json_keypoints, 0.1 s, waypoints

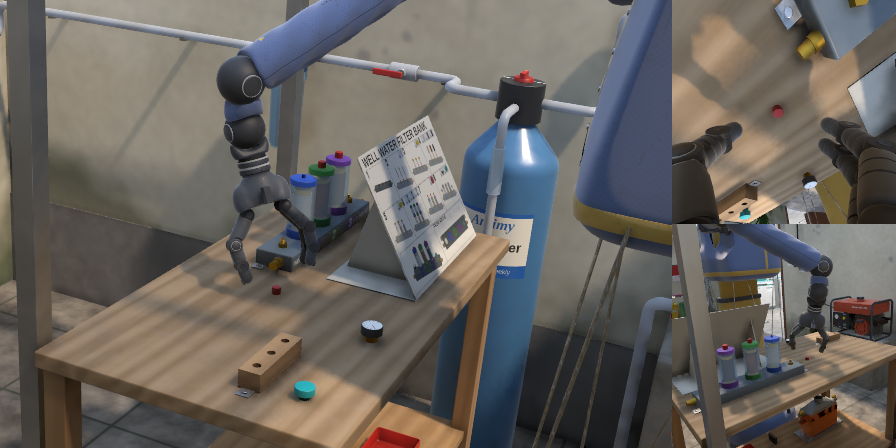R 737 -134 64, -35 4 -93, -65 -73 21, 103, tips 0 -67 177, 15 58 178, -15 59 178. Base. Camera -21 1427 798, 36 -87 -35, -91 -41 8
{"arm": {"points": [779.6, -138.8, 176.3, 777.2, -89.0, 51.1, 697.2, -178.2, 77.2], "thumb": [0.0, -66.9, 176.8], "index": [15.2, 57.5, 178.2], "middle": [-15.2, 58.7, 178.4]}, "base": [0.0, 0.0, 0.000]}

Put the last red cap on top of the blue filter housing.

{"arm": {"points": [775.8, -138.2, 175.3, 774.9, -97.6, 50.7, 700.9, -169.3, 72.4], "thumb": [0.0, -58.4, 176.8], "index": [15.2, 45.4, 176.2], "middle": [-15.2, 47.7, 177.4]}, "base": [0.0, 0.0, 0.001]}
